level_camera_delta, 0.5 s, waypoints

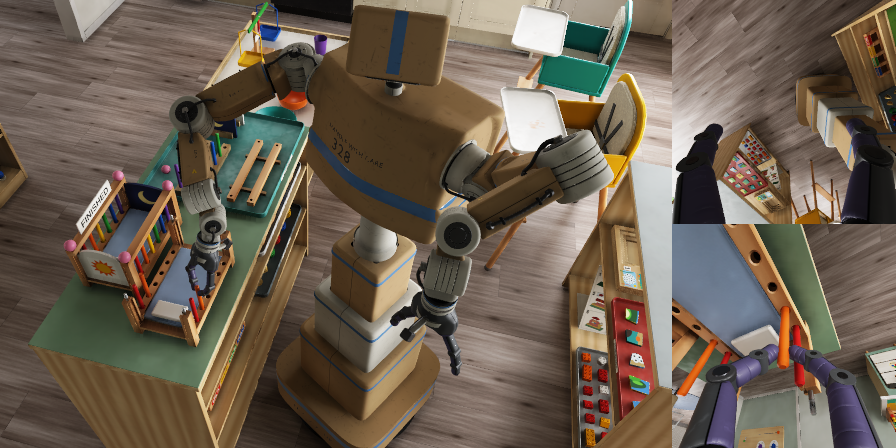R -321 1291 869, -25 94 -24, 72 1 -69, 7, tips 0 -13 146, 0 11 147. L 206 984 546, 0 100 0, -72 0 69, 126, tips 0 75 146, 0 -74 147. Base. Camera 1439, 3 76 65, 100 -4 0

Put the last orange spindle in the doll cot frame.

R499500501500500500510t500496500i500504500 L500500500500500500500 B500500500
